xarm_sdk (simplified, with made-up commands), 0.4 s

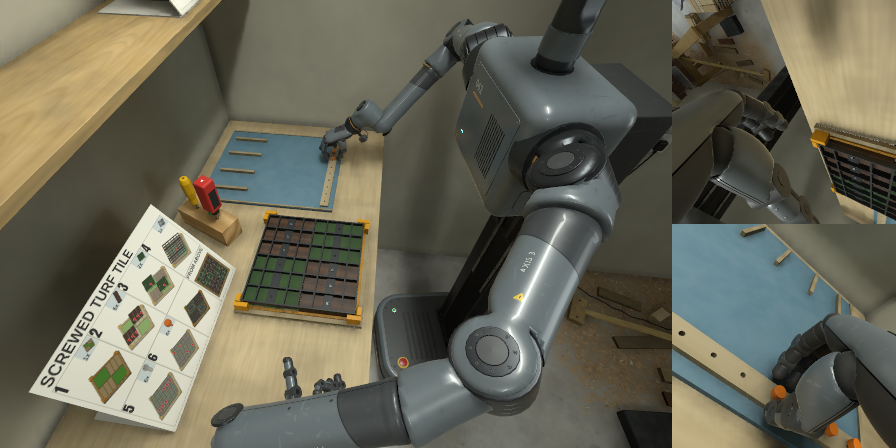R 412 -450 897, 7 -2 -100, 98 -17 7, 24, tips 17 26 124, 25 67 125, 6 67 125, -13 40 67. L 487 367 1037, -3 -97 -24, 76 -18 63, 94, tips 17 8 123, 29 -101 125, 6 -103 125, -13 -40 67. Base. Camera 448 561 1726, -3 -63 -77, -100 5 0
right.set_servo_cartesian([411.7, -449.5, 897.2, 175.8, 0.3, 80.4])
right.set_gripper_position(213)
right.move_thumb(16.9, 26.5, 123.7)
right.move_index(25.3, 67.1, 125.1)
right.move_middle(5.6, 67.1, 124.9)
right.move_ring(-13.1, 40.2, 66.7)
left.set_servo_cartesian([486.5, 367.2, 1036.9, 110.8, 48.0, 13.9])
left.set_gripper_position(829)
left.move_thumb(17.3, 8.2, 122.8)
left.move_index(28.6, -101.4, 124.6)
left.move_middle(5.6, -102.5, 124.6)
left.move_ring(-13.1, -40.3, 66.8)
base.move(0.0, 0.0, 0.0)

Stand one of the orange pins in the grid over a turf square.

right.set_servo_cartesian([411.3, -450.0, 893.5, 175.8, 0.4, 80.5])
right.set_gripper_position(203)
right.move_thumb(16.9, 28.5, 123.7)
right.move_index(25.3, 65.1, 125.1)
right.move_middle(5.6, 65.6, 124.9)
right.move_ring(-13.1, 40.2, 67.4)
left.set_servo_cartesian([486.3, 367.4, 1037.1, 110.7, 48.0, 13.9])
left.set_gripper_position(832)
left.move_thumb(17.2, 8.1, 122.8)
left.move_index(28.7, -101.4, 124.5)
left.move_middle(5.6, -103.0, 124.6)
left.move_ring(-13.2, -40.5, 66.9)
